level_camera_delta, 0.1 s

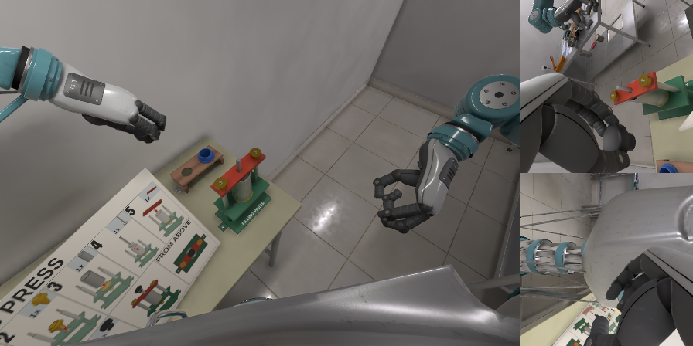R 208 371 184, -66 75 7, -17 -5 -98, 13, tips 17 27 106, 17 67 108, 6 43 74. L -216 296 302, 3 92 40, -100 0 8, 28, tips 14 -24 124, 24 -68 126, 7 -67 125. Base. Camera 624, 0 82 57, 100 0 0

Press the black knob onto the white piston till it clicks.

R500500500500500500501t499500500i500500500m500500500 L556497508500507500485t505462485i497521493m499517493 B500500500
